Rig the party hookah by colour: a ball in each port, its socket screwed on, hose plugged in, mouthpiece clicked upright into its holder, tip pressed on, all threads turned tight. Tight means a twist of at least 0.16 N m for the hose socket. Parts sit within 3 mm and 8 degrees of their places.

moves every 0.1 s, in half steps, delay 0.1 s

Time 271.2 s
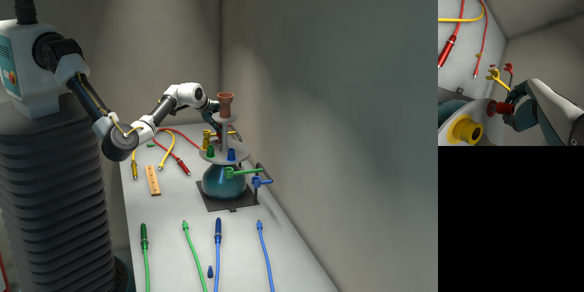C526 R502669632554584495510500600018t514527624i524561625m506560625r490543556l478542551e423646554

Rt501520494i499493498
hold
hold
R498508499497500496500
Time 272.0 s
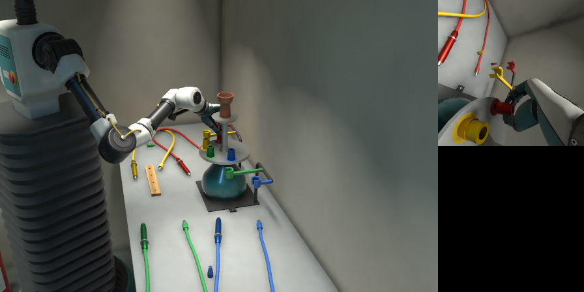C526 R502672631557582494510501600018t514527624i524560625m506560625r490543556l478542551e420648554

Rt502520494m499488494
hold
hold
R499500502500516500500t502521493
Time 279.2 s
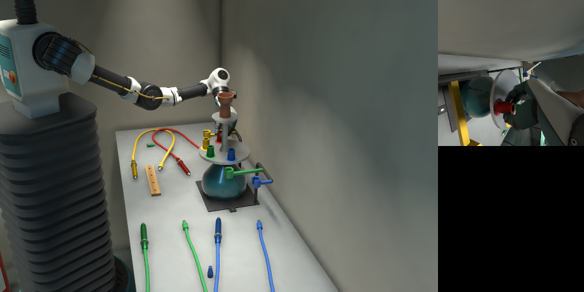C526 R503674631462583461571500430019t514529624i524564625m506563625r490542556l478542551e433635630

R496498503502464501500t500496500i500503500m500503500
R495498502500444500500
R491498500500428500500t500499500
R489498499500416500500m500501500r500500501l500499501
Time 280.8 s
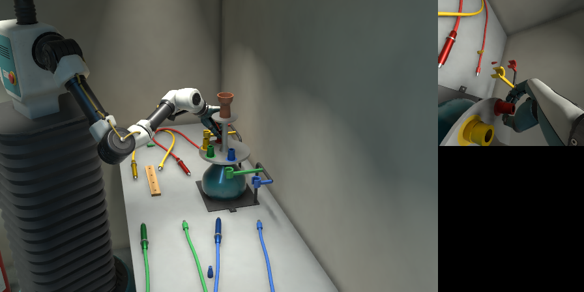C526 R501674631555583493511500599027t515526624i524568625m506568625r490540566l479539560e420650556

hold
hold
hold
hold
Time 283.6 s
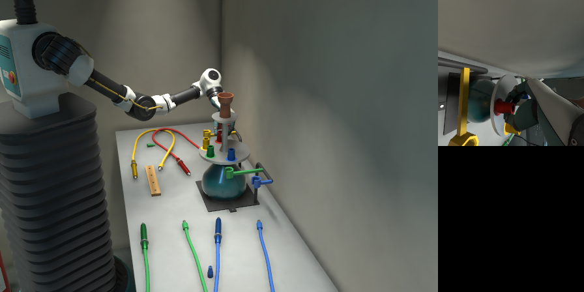C526 R503674631469584455582500443017t513530624i524563625m506561624r490541557l479541552e427644626

hold
R503496499503508499500
Rr500502499
hold
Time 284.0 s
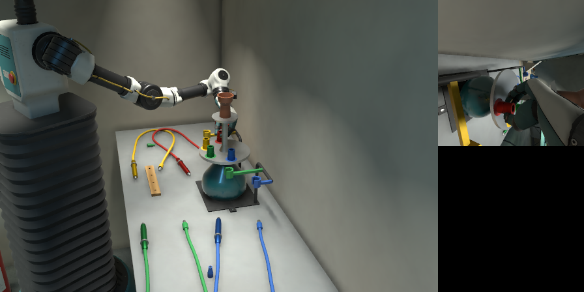C526 R503674631461584462570500428017t513530624i524563625m506561625r490542556l478541551e433635630

R502496501500496500500t503511498i499495499m500496499r500501500
R502496501500492500500t499500500i500499500m500500501r500499500
R502496501502484501500t500498500i500502500m500502500
R499498502502472501500t500497499i500504499m500503499r500499500
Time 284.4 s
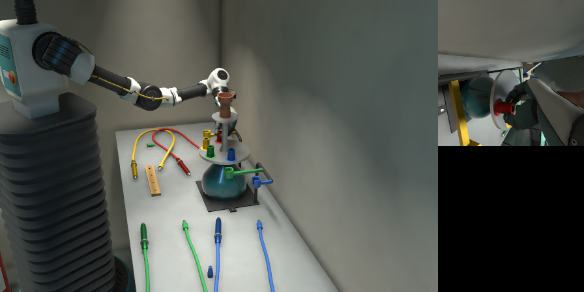C526 R503674631462584460572500431020t513528624i524563625m506562626r490542556l478541551e433636630

R496498503502454501500i500503500m500503499
R493496501500436500500i500502500
R489496499500422500500t500499500
R487498500500410500500
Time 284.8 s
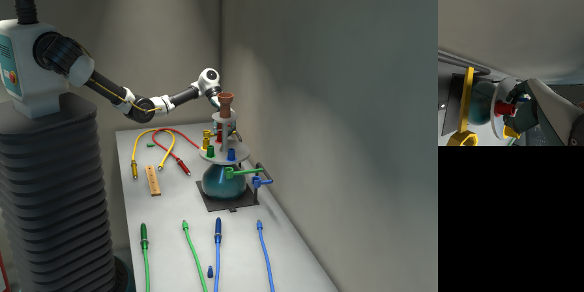C526 R503674632479584449593501462025t513526623i524567625m506566625r490542556l478541551e426646625

R487498500501404498500
R489496499501400498500t501500500m500501500r500499502l500499501
R490496497500398500500i500501500m500502500r500499503l501497503
R489496494500398500500r500499508l500498505
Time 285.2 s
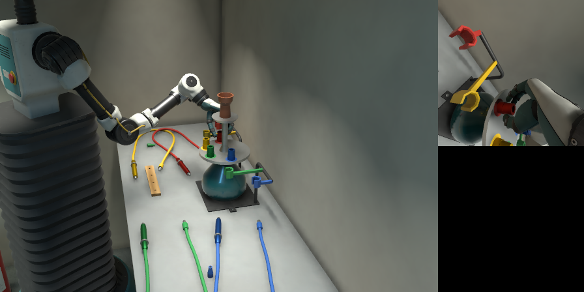C526 R503674631517584448595500531026t513525624i524567625m506566625r490541557l478541552e413661609

R490496493500400500500t501501501
R492494494502404501500l500500502
R494496495502410501500r500500502l501500502
R494496495502420501500t501500500r500500502
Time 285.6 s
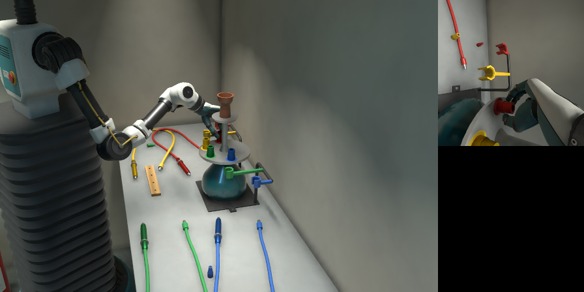C526 R502674631547583471552500585027t514526624i524567625m506568625r490540564l478539556e412663580

R494496495501428503500
R497496496501448503500l500500502
hold
R500496500502496501500
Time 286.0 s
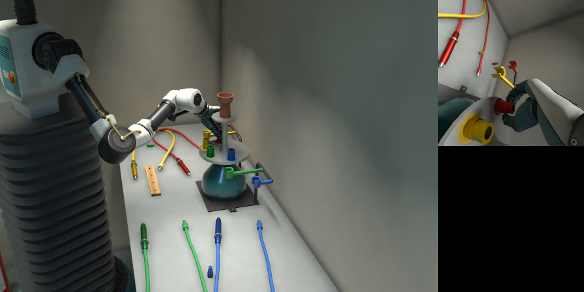C526 R502674631555583494510501600027t515526624i524567625m506568625r490540566l479539559e420648554

R499496502
Rt500501500
R500498500500502500500t500505500i500496500m500496500
R500498500500506500500
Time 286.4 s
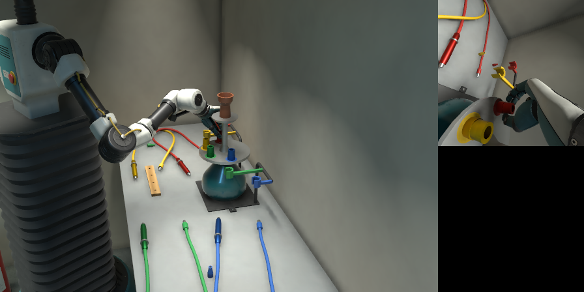C526 R502674631555584495510500600026t515526624i524567625m506568625r490540566l479539559e421647553

R499498502499514502500t500505500i500496500
R500498504500522500500t500499500i500501500m500496500
R501498507500540500500t500505498i499497499m500498499
R503498508498564499500t502513496i499494498m500495498r500500497l500501498
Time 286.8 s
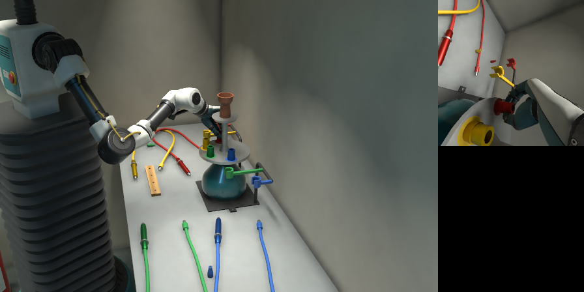C526 R502674631553584488522500598021t515529625i524566625m506564625r490540566l479539559e419651557

R503498508498580499500t503521493i499490497m500492496l501500497
R504498509498588499500t503521493i499490497r500500497l501501497
R504498509498594499500r500500497l501501498
R506498510498598499500r500500497l501500498
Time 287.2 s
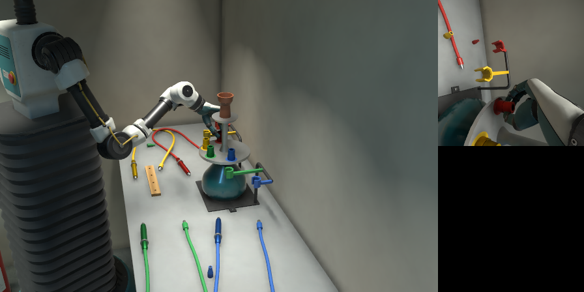C526 R502674631537584461572500569017t514531624i524564625m506562624r490540563l479540556e411664584

R509498509498602499500l500500498
R510498507498604499500t504520493r500500497l500500498
R512496504498604499500
R511496501498596499500t505521493m500495498r500501497l500501498
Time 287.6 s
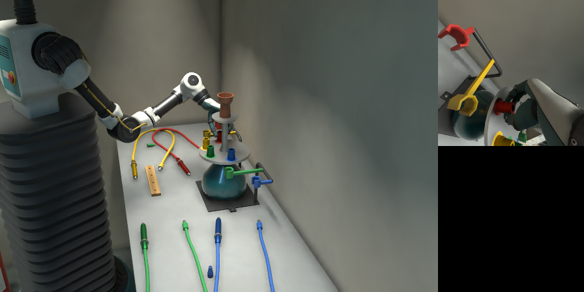C526 R502674631501584446600500503017t513531624i524564624m506562624r490540560l479540554e414660612

R511496501498592499500
R510496498500584500500
R508496497500576500500t506521493r499501498l500501498
R508496497500556500500
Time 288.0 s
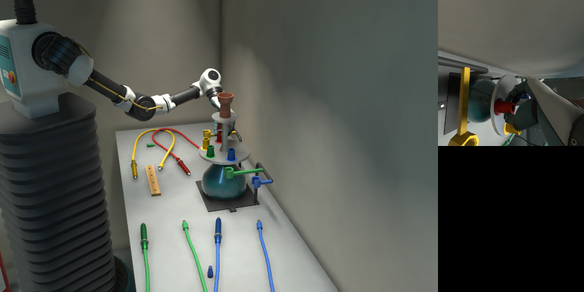C526 R503674631469584455582500443017t513530624i524563624m506562624r490541557l479541552e427644626

R505496498500528500500
Rt507521493r500502499
hold
hold
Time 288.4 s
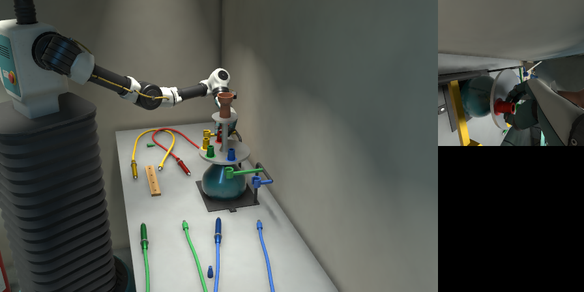C526 R503674631461583461570500429017t513530624i524563624m506562624r490542556l478542551e433635630

R504496502501496498500t503511497i499496499m500497499r500499500
R504496502501490498500t499500500i500499500m500500501
R501496503501478498500t500498500i500502500m500502500
R501496503502466501500t500497500i500503500m500503500
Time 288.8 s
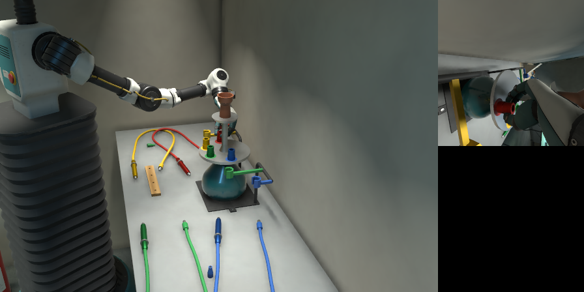C526 R503674631463584460574500432020t513528624i524564625m506562625r490542556l478542551e433636629

R496498503500446500500
R490496502500428500500i500501500
R486496502500416500500i500499500
R487496500500406500500t501502500
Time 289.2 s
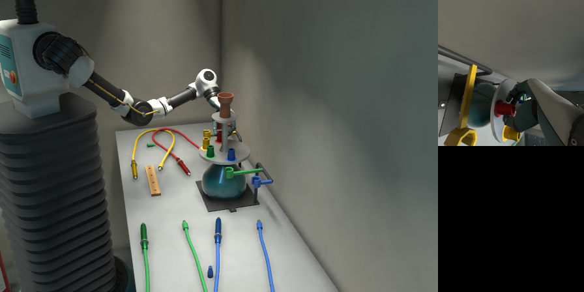C526 R503674632483584448595500469025t513525624i524566625m506565625r490542556l478542551e424649623

R488498498500400500500
R488496496500398500500t500501500
R488496496500398500500
R491496495501398498500
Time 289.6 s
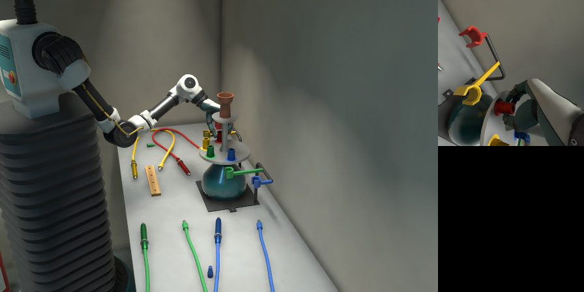C526 R502674631521584450592501540023t514527624i524565625m506565625r490542556l478542551e412662606

R492496494503402499500t500499500r500500501l500500501
R492496494502408501500
R492496494501414503500
R494496495501424503500
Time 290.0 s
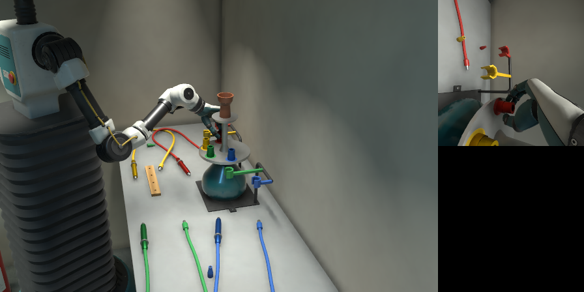C526 R502674631549583475545500589024t513526624i524566625m506565625r490542557l478542551e413662576

R496496495501436503500
R499496497502464501500
R500496500502488501500
hold
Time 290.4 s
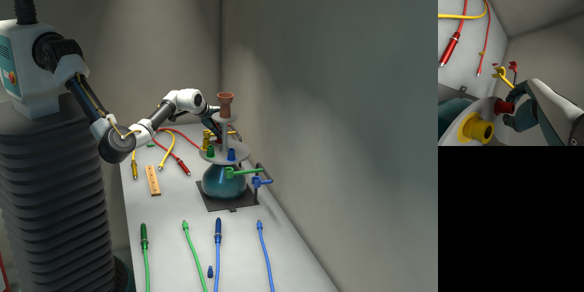C526 R502674631555583495509500600025t513526624i524565625m506565625r490542557l478542552e421648554

R500498500
Rt502506500i500497501m500496501r500498509l501497508
R500498500499504502500
R499498502499510502500i500499500r500499508
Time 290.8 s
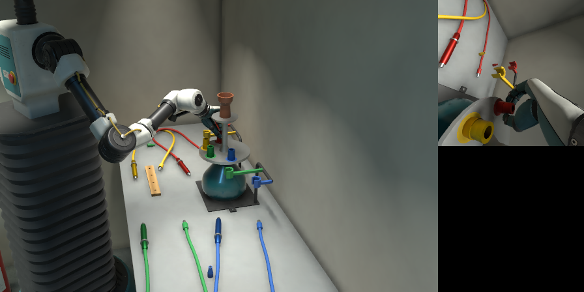C526 R502674631554584495510500600021t514528624i524565625m506564625r490540561l478540555e421647553

R499500502500518500500t501504499i500497499m500498499
R500500504500530500500t501512497i499494498m500494497r500501499l500501499
R502500505498552499500t502519493i498490497m499490495r500500497l501500497
R503500506498574499500t503521493i498489497m499489495
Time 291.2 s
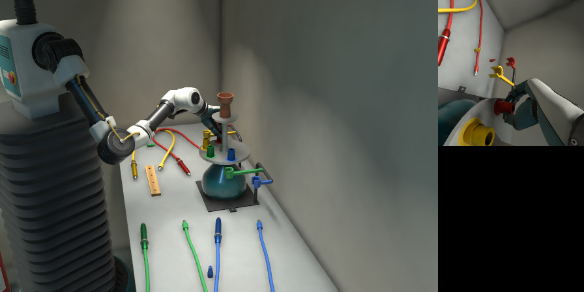C526 R502674631552584486527500596019t514530624i524564625m507563625r490541565l479539559e419652558

R504498509498584499500i498488497r500500497l501501497
R507498508498590499500r500500497l501501497
R507498508498596499500
R508498506498600499500t502521493r500500497l500500498
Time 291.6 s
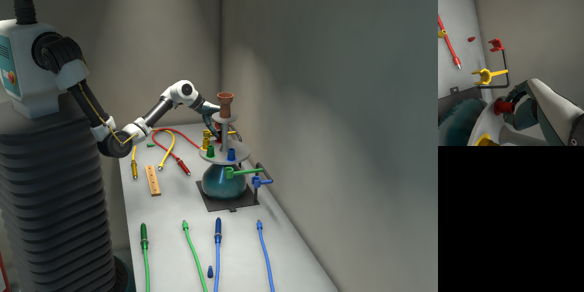C526 R502674631534584458577500563017t515530624i524563625m506562625r490540561l479540555e411664588

R509498505498604499500
R510498503498606499500r500501497l500500498
R511498501498602499500
R510498498497594501500
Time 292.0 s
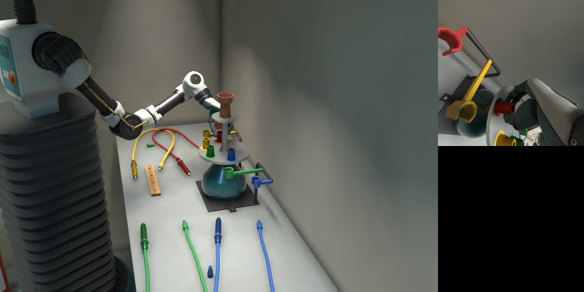C526 R503674631496584446600500494017t513530624i524562625m506562625r490541558l479540553e416658614

R509498496497586501500i499491497m500491497r499501498l500501499
R507498495498580499500
R505498494500568500500
R502496496500542500500
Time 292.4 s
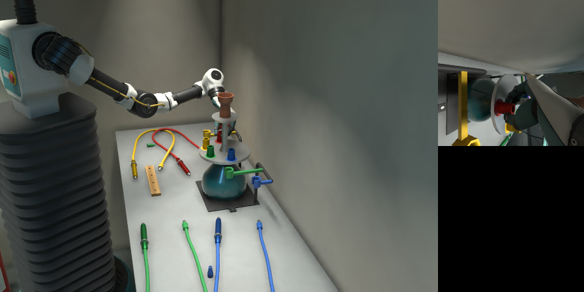C526 R503674631466584457579500438017t512529624i524562625m506562625r490542556l479541552e429642627

Rt505522492r500502499l500501499
hold
hold
R500498500500496500500t502512497i499495499m500496498r500499500
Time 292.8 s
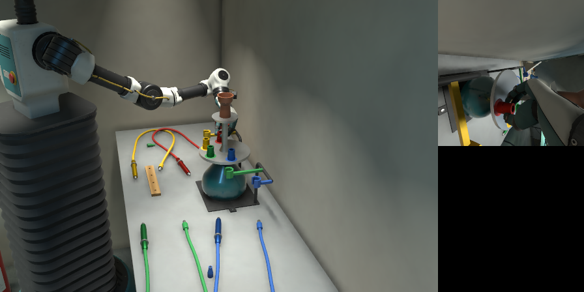C526 R503674631461584461570500429017t513530624i524562625m506562625r490543556l478542551e433635630

R500498500500490500500t499500500i500499500m500499500l500499501
R499498502503480499500t499498500i500502500m500502500
R497498501502466501500t500496500i500504500m500504500
R493498501500444500500t500497500i500504500m500504500
